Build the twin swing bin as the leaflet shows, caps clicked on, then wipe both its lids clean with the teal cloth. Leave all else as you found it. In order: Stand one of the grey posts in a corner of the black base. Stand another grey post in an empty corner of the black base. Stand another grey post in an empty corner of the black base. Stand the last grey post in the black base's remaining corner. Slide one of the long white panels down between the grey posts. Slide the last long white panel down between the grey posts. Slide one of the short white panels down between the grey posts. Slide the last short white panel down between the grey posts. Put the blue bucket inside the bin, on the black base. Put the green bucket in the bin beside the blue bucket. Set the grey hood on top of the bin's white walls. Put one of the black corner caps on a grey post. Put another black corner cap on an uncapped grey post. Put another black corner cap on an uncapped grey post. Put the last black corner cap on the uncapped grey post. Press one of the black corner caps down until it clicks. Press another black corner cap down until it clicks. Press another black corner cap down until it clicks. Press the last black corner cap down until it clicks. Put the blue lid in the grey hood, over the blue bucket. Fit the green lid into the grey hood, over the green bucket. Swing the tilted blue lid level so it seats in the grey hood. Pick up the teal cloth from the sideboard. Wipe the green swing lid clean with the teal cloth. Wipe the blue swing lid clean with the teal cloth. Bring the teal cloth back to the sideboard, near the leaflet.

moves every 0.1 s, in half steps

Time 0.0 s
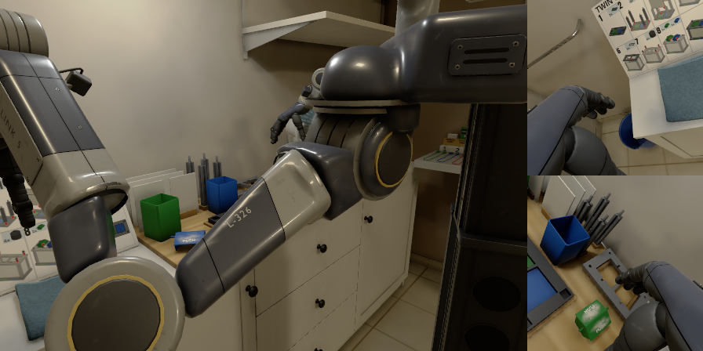C515 R522543527500600500409500542096t515488623i521606624m504606625r487607622l472604602e602545506 L410536353500600500591500458096t515512623i521394624m504394625r487393622l472396602e472541305

R502498498 L502498498
R502494498 L502494498
R502482500e498484500 L502482500e500484502
R502468500e500468500 L502468500e500468502
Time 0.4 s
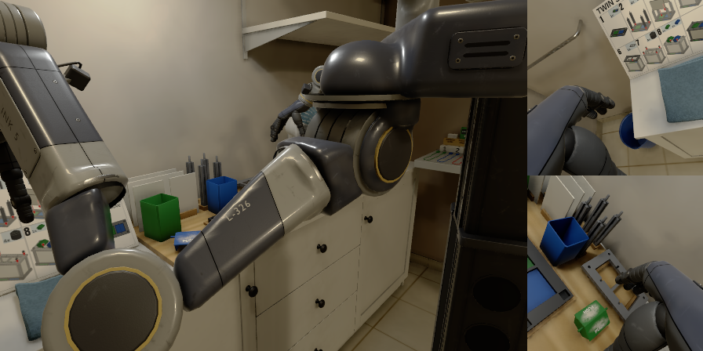C515 R522541527500600500409500542096t515488623i521606624m504606625r487607622l472604602e601543507 L410533353500600500591500458096t515512623i521394624m504394625r487393622l472396602e472540305

R502454498e498456502 L502454500e498456500
R502448498e496452504 L504450498e496452500
R502450500e496454504 L502450498e498454502
R502456500e498458502 L502456498e498458502
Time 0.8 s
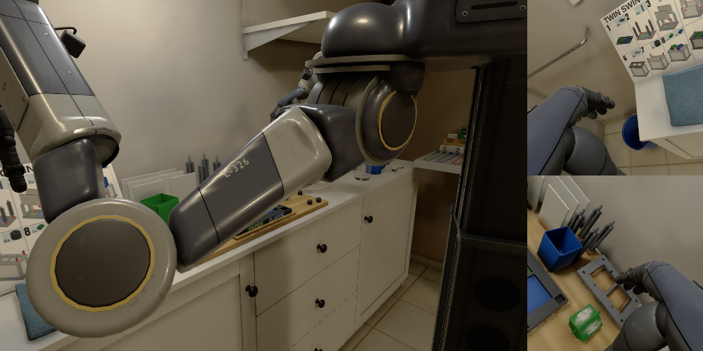C515 R522530527500600500409500542096t515488623i521606624m504606625r487607622l472604602e601533507 L410523353500600500591500458096t515512623i521394624m504394625r487393622l472396602e472529305

R502462498e500460500 L502460500e500460502
R502458498e500458500 L502456500e500458500
R502456498e498458500 L502456498e500456500
R502460498e500460498 L502462498e502460500
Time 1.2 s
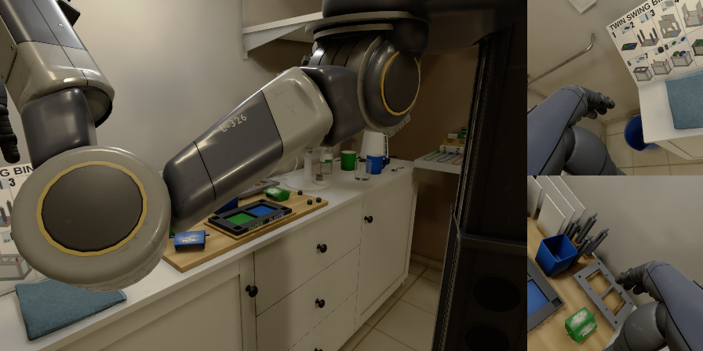C515 R522521527500600500409500542096t515488623i521606624m504606625r487607622l472604602e601524507 L410514353500600500591500458096t515512623i521394624m504394625r487393622l472396602e472520305

R502472500e502470496 L502474498e504472500
R502488500e502484498 L502488500
Re500498500
hold
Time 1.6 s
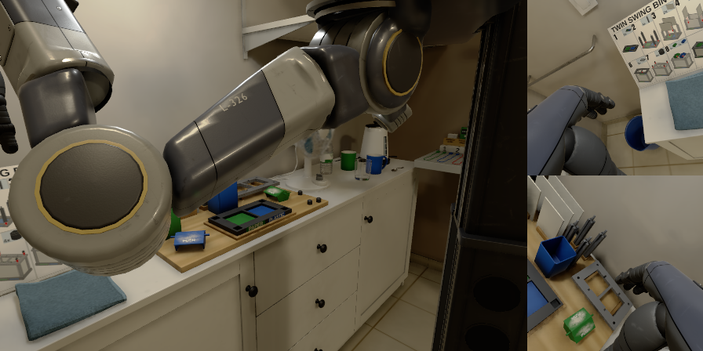C515 R522519527500600500409500542096t515488623i521606624m504606625r487607622l472604602e602520506 L410512353500600500591500458096t515512623i521394624m504394625r487393622l472396602e472517305

L502496498
hold
R502498494 L506498498500502500500
R499502478500498500500 L520500499502512502500
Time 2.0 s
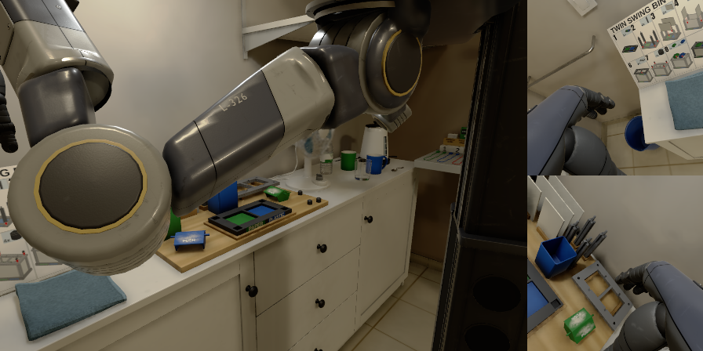C515 R522519526500600500409500542096t515488623i521606624m504606625r487607622l472604602e602520506 L411511353500600500590500457096t515512623i521394624m504394625r487393622l472396602e472516305

R493508456500496500500 L534504500506522504500
R487514429500494500500 L544506501508528503500
R484518409500492500500 L550508501508532503500
R481520401500490500500e488514499 L552508501508534505500
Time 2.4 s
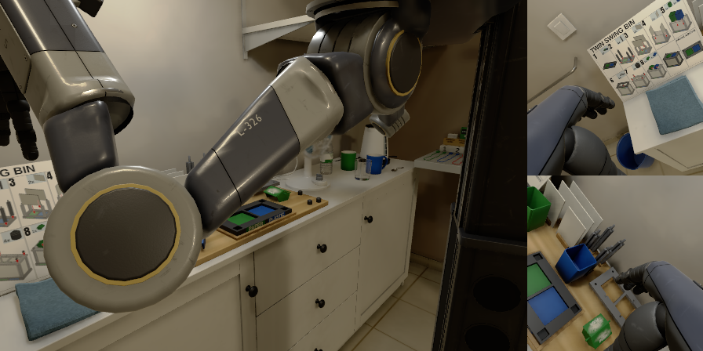C515 R518522510500600500407500537096t515488623i521606624m504606625r487607622l472604602e600524506 L420513354497600506578506438096t515512623i521394624m504394625r487393622l472396602e477523304

R481522399500490500500e484510501 L552508503508536505500e531522482
R481522397500490500500e474510506 L552506503508534503500e532512474
R481520399500490500500e469502510 L552506501508534503500e529516482
R479520401498490500500e475478520 L550508501508534503500e527516484
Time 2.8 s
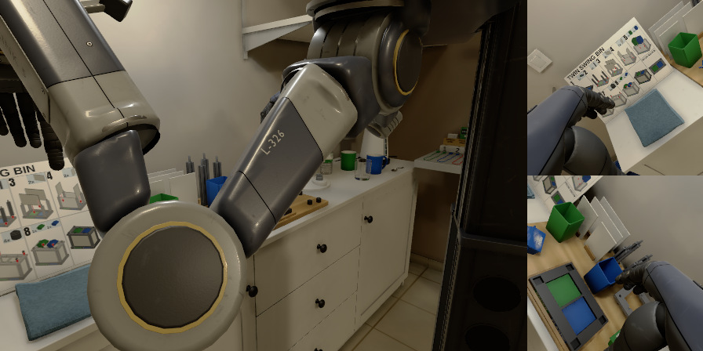C515 R515527490500600501405500531096t515488623i521606624m504606625r487607622l472604602e595525507 L430514355496599512562512422096t515512623i521394624m504394625r487393622l472396602e484528300

R482520405498492500500e468472524 L550508503508534503500e529514482
R487516425498494500500e461484519 L552506503508534503500e525514486
R491510451500494502500e465494512 L552506503508534503500e525514490
R496504474e480498505 L550508503508534503500e527510486
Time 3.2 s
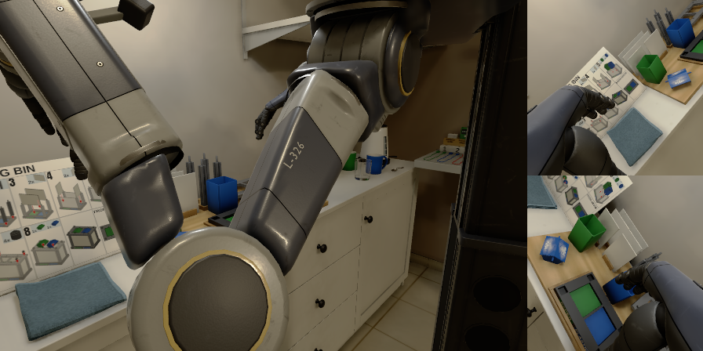C515 R511531473500600501403499525096t515488623i521606624m504606625r487607622l472604602e587521511 L442517356497598520536520409096t515512623i521394624m504394625r487393622l472396602e490531297

L550508503508534503500e529504484
L552506503508534503500e527502484
L552506503508534503500e525502484
L550508503508534503500e525500484
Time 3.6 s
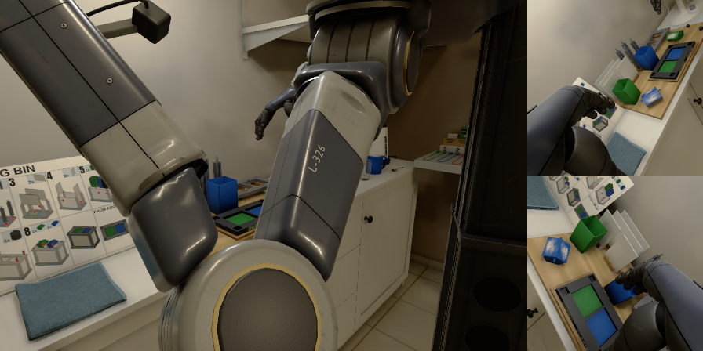C515 R511531473499600500403499525096t515488623i521606624m504606625r487607622l472604602e587521511 L453518357499597526511526404096t515512623i521394624m504394625r487393622l472396602e497532293

L548508503508534503500e523498486
R502500500 L544506503508532503500e519496487
L538506501506526502500e512502495
L524502500502514502500e504504500
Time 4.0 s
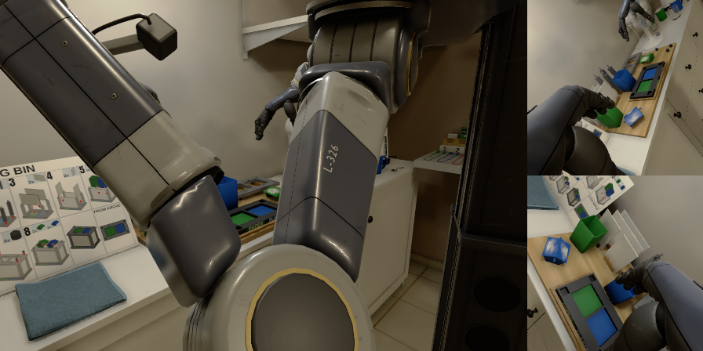C515 R511531473499600500403499525096t515488623i521606624m504606625r487607622l472604602e587521511 L462520358503595531489531405096t515512623i521394624m504394625r487393622l472396602e501532291

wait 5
R504498500 L504498500
hold
hold
hold
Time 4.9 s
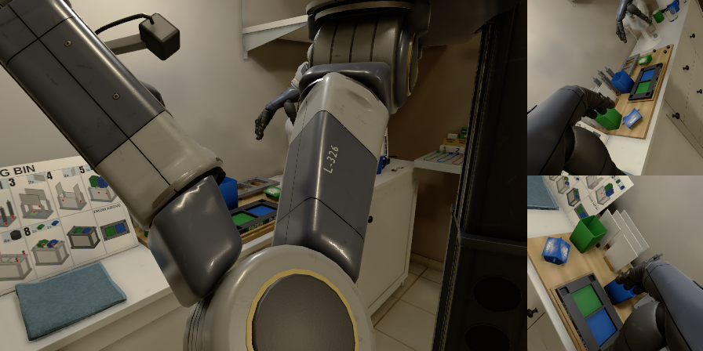C515 R511531473499600500403499525096t515488623i521606624m504606625r487607622l472604602e587521511 L462520358503595531489531405096t515512623i521394624m504394625r487393622l472396602e501532291

B502498496
B509492484
R502500502 B517483467
B525474452
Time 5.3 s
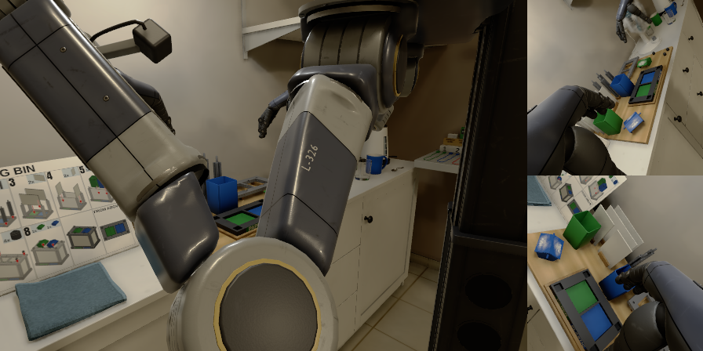C515 R514530479499600501405499530096t515488623i521606624m504606625r487607622l472604602e591521515 L459520366504595531484531406096t515512623i521394624m504394625r487393622l472396602e495532299

B531468442
B534465436
B533465434
R504498494500500500500 B531467439
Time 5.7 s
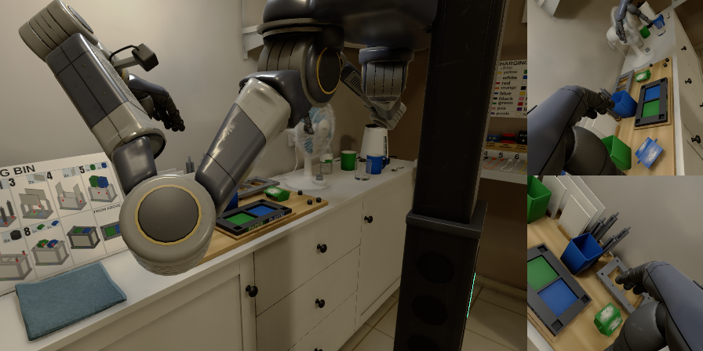C515 R526531510500600500412500548096t515488623i521606624m504606625r487607622l472604602e609521528 L451520410510595529467530411096t515512623i521394624m504394625r487393622l472396602e473532334

B526473449
B519480462
B511489478
hold
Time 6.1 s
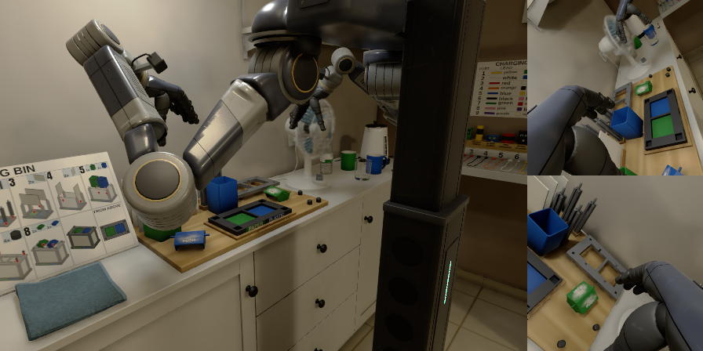C515 R538531527499600500418500558096t515488623i521606624m504606625r487607622l472604602e622521534 L452519436513595527456530415096t515512623i521394624m504394625r487393622l472396602e464532358

hold
L497502490502500498500
hold
hold
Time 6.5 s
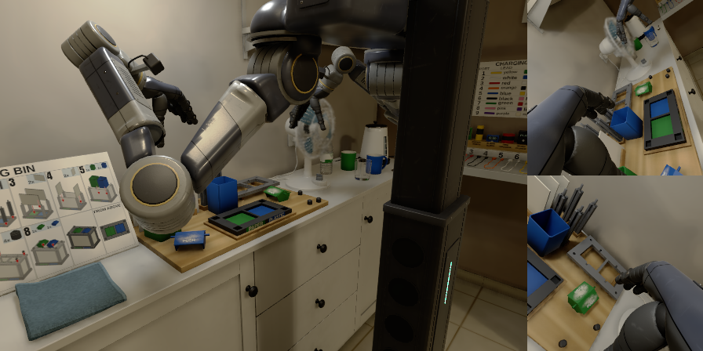C515 R537530524500600501418499558096t515488623i521606624m504606625r487607622l472604602e621520534 L451520433514595528457532416096t515512623i521394624m504394625r487393622l472396602e464533358

hold
hold
hold
L502498496
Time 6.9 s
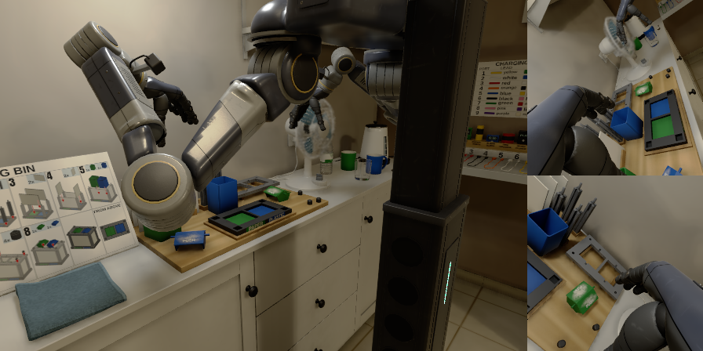C515 R537531526500600500418500558096t515488623i521606624m504606625r487607622l472604602e621521534 L451520435514595528456531416096t515512623i521394624m504394625r487393622l472396602e464533358

hold
R494502498t500507501i500493501m500492500r500493500l500495503 L502500500
R476506500500502500500t500512501i500488501m500488500r500488500l500491505 L502500500
R452508501500506500500t500512501i500487501m500488500r500488500
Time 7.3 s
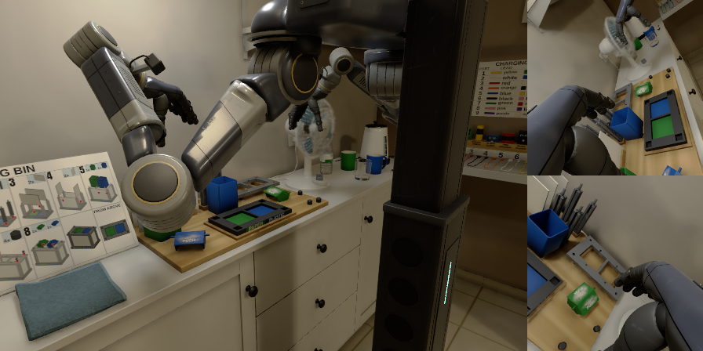C515 R535531525500600500419500558090t515494624i521598626m504600625r488600622l472600605e618520536 L451520434514595528457531416096t515512623i521394624m504394625r487393622l472396602e464533358

R428514499500508500500t500512500i500489500m500488500r500488500l501490504
R412518498500510500500t500512500i500489500m500488500r500488500l501490503
R406518496500512500500t500513500i500489500m500488500r500488500l501491502
R404518496502512502500t500513500i500489500m500488500r500488500l500487501e398482527
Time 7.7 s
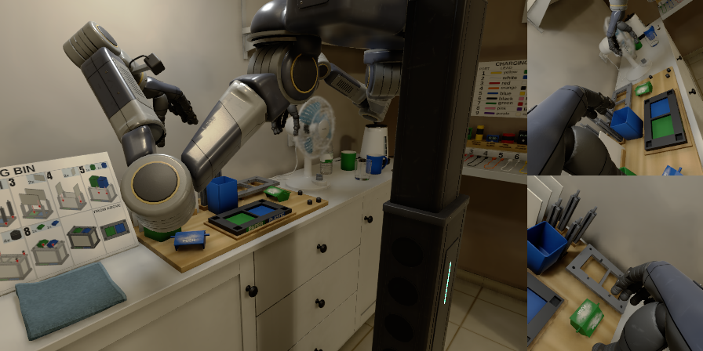C515 R516535525501600500423501564060t515509624i521584626m504585625r488585622l473587609e598516545 L451520434514595528457531416096t515512623i521394624m504394625r487393622l472396602e464533358

R406518498502510502500t500504500i500499500m500499500r500495500l500494500
R408518498500510502500t501516498i500493499m500496499r500495500l500494500
R406518498500510502500t500502500i500496500m500496500r500497500
R404518498500510502500t500502500m500495500
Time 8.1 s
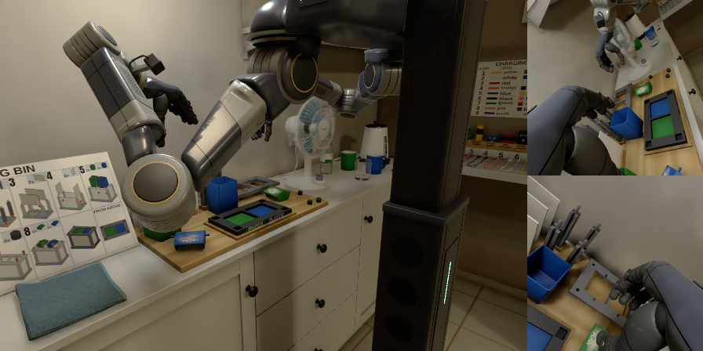C515 R495539525500600500429500570040t516522624i521576625m504578625r488577622l473579609e576514546 L451520434514595528457531416096t515512623i521394624m504394625r487393622l472396602e464533358

R404518498500512502500t500505500i500496500m500498500e411486488
R406520498500512502500t500498500i500499500m500499500
R406518500500510502500i500501500
R408518500500510502500i500502500
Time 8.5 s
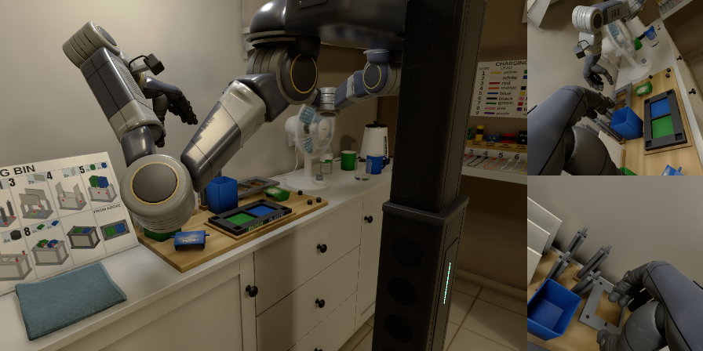C515 R473544524501600500435501576039t515521624i521574625m504576625r488576622l473578609e557512542 L451520434514595528457531416096t515512623i521394624m504394625r487393622l472396602e464533358

R406518500500510502500
R408518500500510502500
R408518500500512502500e425482455
R424518501500510502500
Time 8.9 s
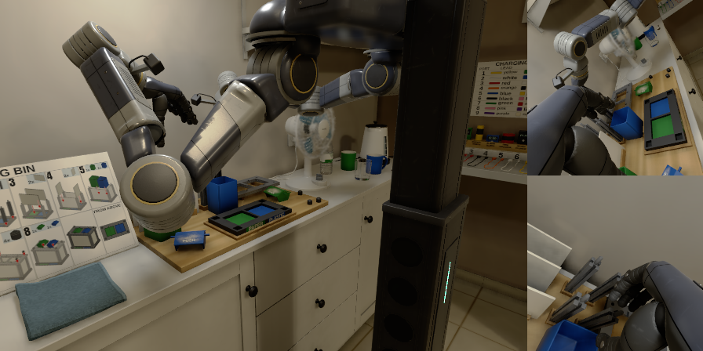C515 R452548524501600500441501581042t515518624i521576625m504575625r488576622l473578609e540509533 L451520434514595528457531416096t515512623i521394624m504394625r487393622l472396602e464533358

R454520501
R482520501500502502500
R498510502
hold
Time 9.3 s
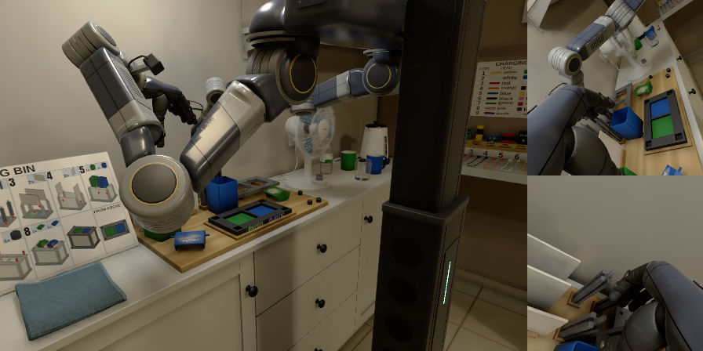C515 R445552524500600500443500582042t515518624i521576625m504575625r488576622l473578609e535509529 L451520434514595528457531416096t515512623i521394624m504394625r487393622l472396602e464533358

hold
hold
hold
hold
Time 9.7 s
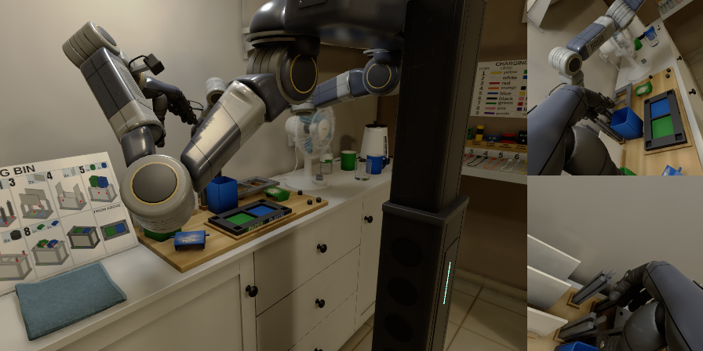C515 R445552524500600500443500582042t515518624i521576625m504575625r488576622l473578609e535509529 L451520434514595528457531416096t515512623i521394624m504394625r487393622l472396602e464533358

R504498502
hold
hold
hold
R504512500
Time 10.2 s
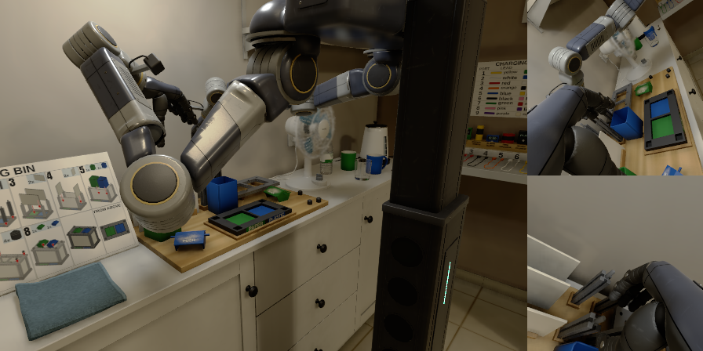C515 R445552524500600500443500582042t515518624i521576625m504575625r488576622l473578609e535509529 L451520434514595528457531416096t515512623i521394624m504394625r487393622l472396602e464533358

R504528500
R504542502
R504548502
R504544500
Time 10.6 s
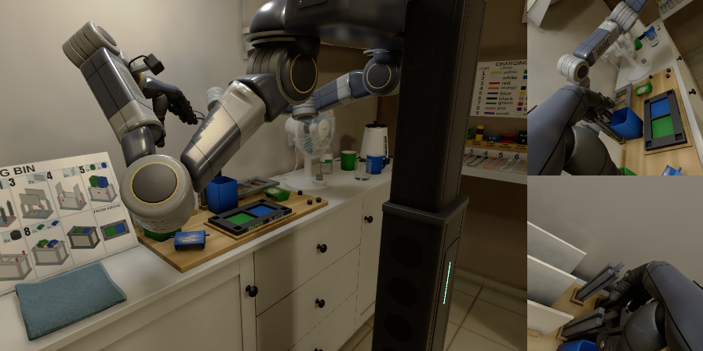C515 R445560525500600500443500582042t515518624i521576625m504575625r488576622l473578609e536514528 L451520434514595528457531416096t515512623i521394624m504394625r487393622l472396602e464533358

R504532500
R504514500
hold
hold
Rt501507500i500493500
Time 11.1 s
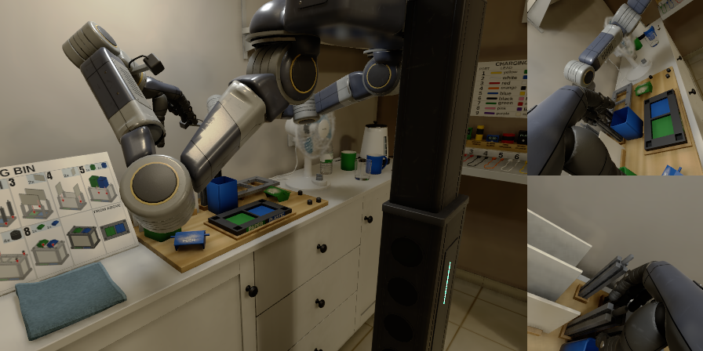C515 R446565525500600500443500582042t515518624i521576625m504575625r488576622l473578609e537516528 L451520434514595528457531416096t515512623i521394624m504394625r487393622l472396602e464533358

R502500500t501514500i501492501
Ri501492501
Ri501491500
R504498500i500489499
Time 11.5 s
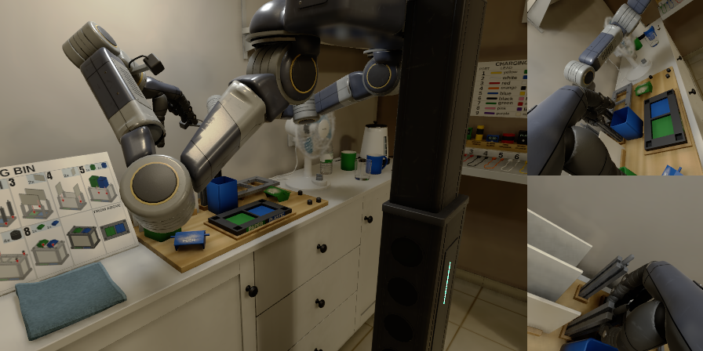C515 R445565525500600500443500582025t516531624i522566626m504575625r488576622l473578609e536516527 L451520434514595528457531416096t515512623i521394624m504394625r487393622l472396602e464533358

Ri499488498
Rt500503500i499488497
Rt501507499i499488496
Rt501512498i499489497
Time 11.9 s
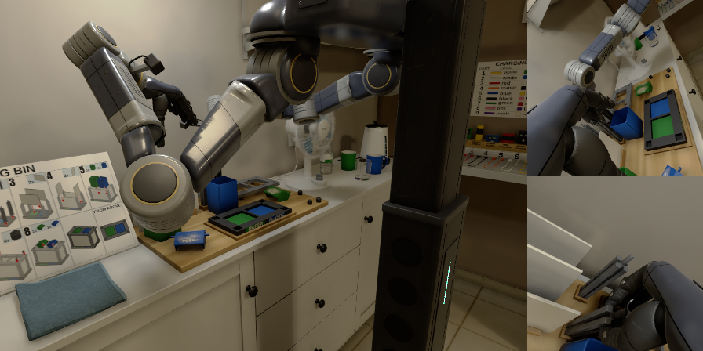C515 R446565525500600500443500582025t515528625i522560626m504575625r488576622l473578609e537516528 L451520434514595528457531416096t515512623i521394624m504394625r487393622l472396602e464533358

Rt502518496
Rt503522494
Rt503522493
R502496500
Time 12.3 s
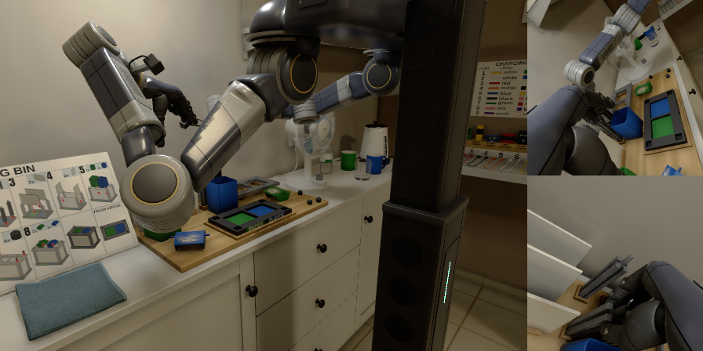C515 R445565525500600500443500582021t515533625i522563627m504575625r488576622l473578609e537516528 L451520434514595528457531416096t515512623i521394624m504394625r487393622l472396602e464533358

R504480500e496484504
R504458500
R504434500
R504416500
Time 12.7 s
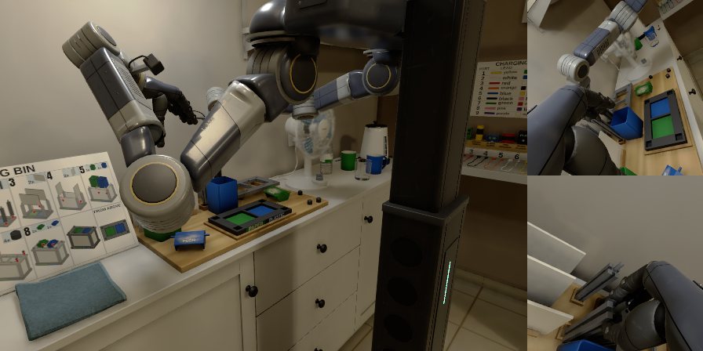C515 R445557524500600500443500582020t514535624i522564627m504575625r488576622l473578609e536512529 L451520434514595528457531416096t515512623i521394624m504394625r487393622l472396602e464533358

R504402500
R502398498e488446503
R502396500e486438501
R506398496
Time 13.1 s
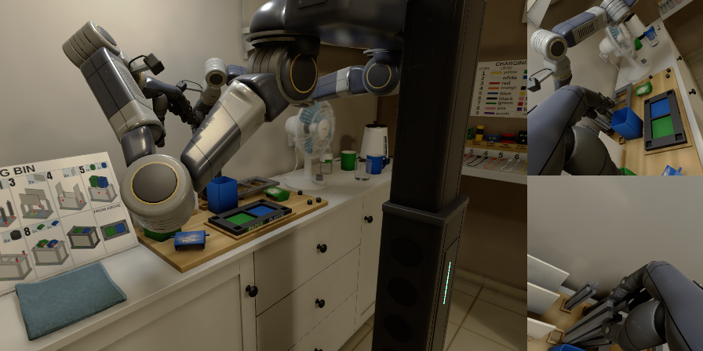C515 R445535525500600500443500582020t514535624i522564627m504575625r488576622l473578609e534501530 L451520434514595528457531416096t515512623i521394624m504394625r487393622l472396602e464533358

R520414475498502500500
R537436453494504500500
R552466434492504499500
R559488422490504499500e500504500
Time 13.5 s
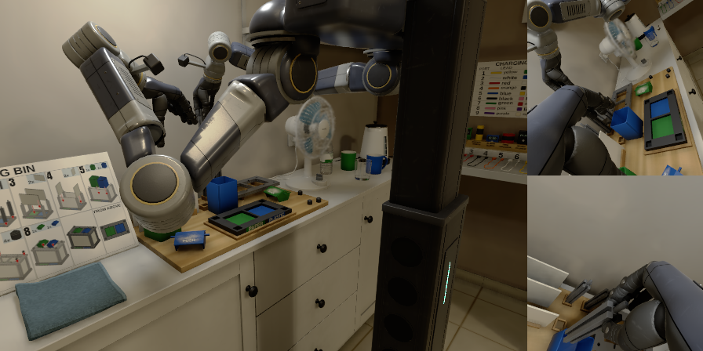C515 R452521515500600496445503583020t514535624i522565627m504575625r488576622l473578609e533496530 L451520434514595528457531416096t515512623i521394624m504394625r487393622l472396602e464533358

R561498418488506499500e502498502
R561500418490506499500e504476506
R561502416490506499500e504456506 Le498500500
R563502416488506499500e502448500
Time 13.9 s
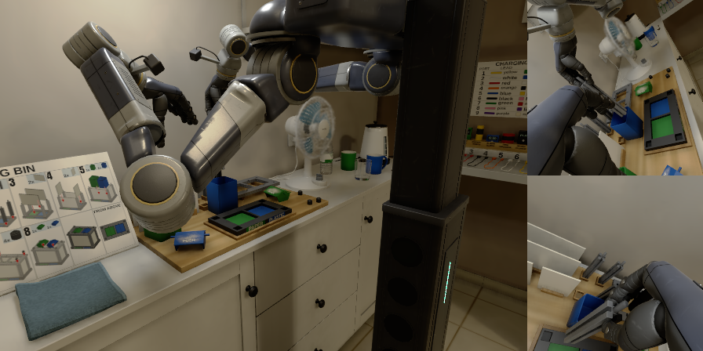C515 R463521499499599490448508585020t514535624i522565627m504575625r488576622l473578609e534491530 L451520434514595528457531416096t515512623i521394624m504394625r487393622l472396602e464533358

R563502416488506499500e502446498
R561508420488506499500e499444492
R548536435490504499500e501450492
R535568456494504498500e500480496
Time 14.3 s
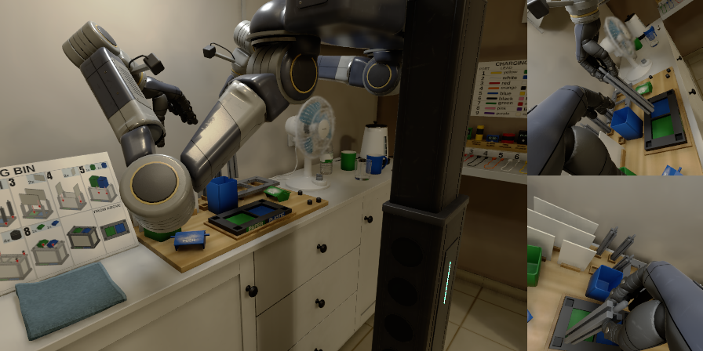C515 R476524480499598482451515586020t514535624i522565627m504575625r488576622l473578609e534479530 L451520434514595528457531416096t515512623i521394624m504394625r487393622l472396602e464533358

R519590479496502498500e496518500
R508598493e494544502
R504600500e496552504
R504594500e494548498
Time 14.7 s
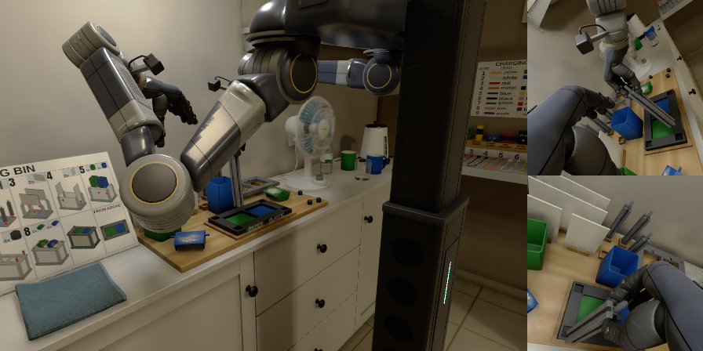C515 R479545477500598480452517586020t514535624i522565627m504575625r488576622l473578609e533486530 L451520434514595528457531416096t515512623i521394624m504394625r487393622l472396602e464532358

R504574500e496540498
R504550500e498526496
R504524500
hold
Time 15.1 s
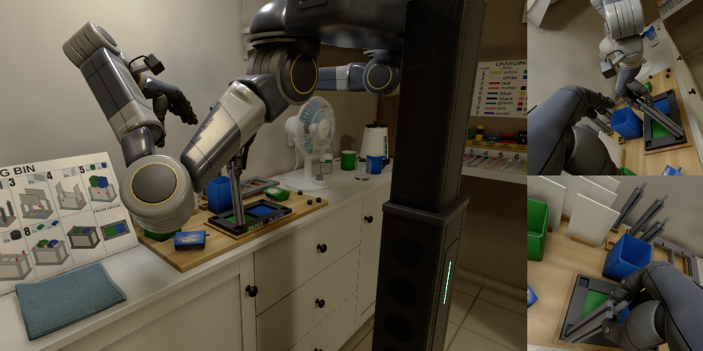C515 R479557477500598480452517586020t514535624i522565627m504575625r488576622l473578609e533493529 L451520434514595528457531416096t515512623i521394624m504394625r487393622l472396602e464533358

hold
R512506497505502510500
R518512495509504519500
R514512495
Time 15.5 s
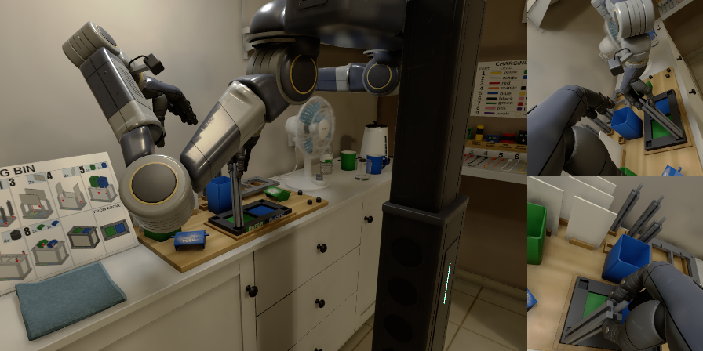C515 R480558477495598482452513587020t514535624i522565627m504575625r488576622l473578609e532493529 L451520434514595528457531416096t515512623i521394624m504394625r487393622l472396602e464533358

R506508500
R502504504500500502500
R503500510
R503500512
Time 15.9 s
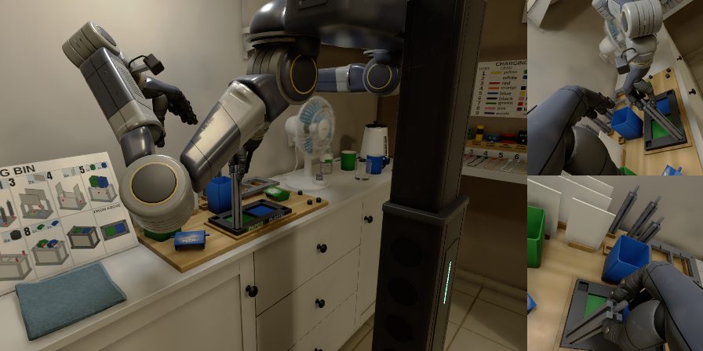C515 R480560477490598484453509588020t514535624i522565627m504575625r488576622l473578609e533494530 L451520434514595528457531416096t515512623i521394624m504394625r487393622l472396602e464533358

R503500510
R504500502502500500500
R503502492506500500500
R503506482512500499500
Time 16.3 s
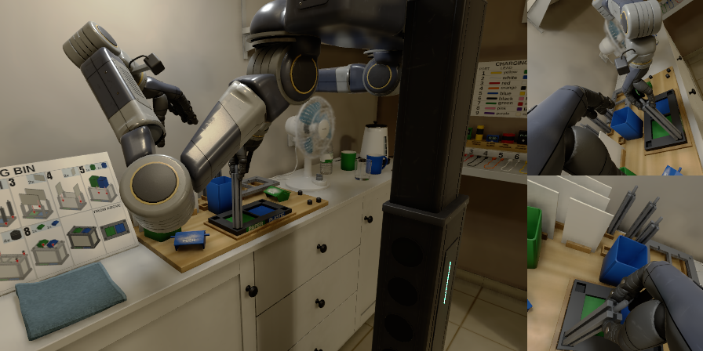C515 R480560478490599486452508588020t514535624i522565627m504575625r488576622l473578609e532494529 L451520434514595528457531416096t515512623i521394624m504394625r487393622l472396602e464533358

R502508474516500499500
R502506472516500501500e461496456
R502506472516500501500
R502506476516500501500
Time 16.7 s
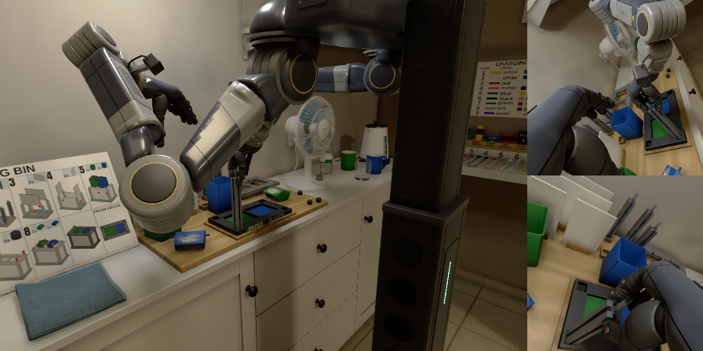C515 R480562472490600498453497588020t514535624i522565627m504575625r488576622l473578609e524494520 L451520434514595528457531416096t515512623i521394624m504394625r487393622l472396602e464532358

R505506480512500501500
R503504488506500502500
R504502496502500500500
hold
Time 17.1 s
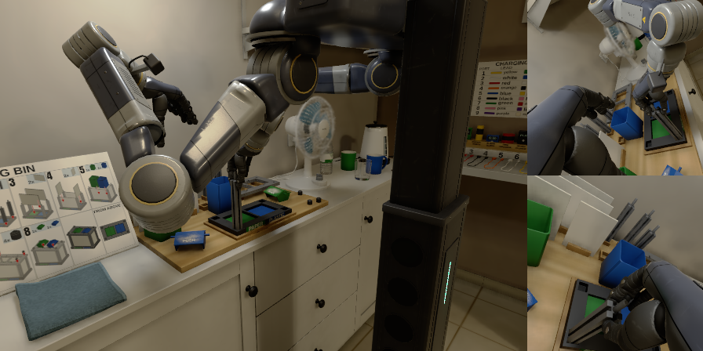C515 R480563470490599504453492588020t514535624i522565627m504575625r488576622l473578609e521495515 L451520434514595528457531416096t515512623i521394624m504394625r487393622l472396602e464532358

Rt500496501
Ri499489497
Rt500499500i500496499
Rt501505499i500505501m500501500r500501500l500501500
